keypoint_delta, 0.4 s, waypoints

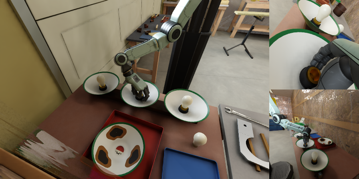R 28 580 558, 0 100 -1, 81 0 -59, 61, tips 20 16 149, 30 96 150, 8 97 150, -14 49 80. Base. Camera 1460, 0 69 73, 100 1 0

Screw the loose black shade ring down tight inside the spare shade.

R500499499497501460508501548t500504500i500495500m500494500r500500500 B500500500
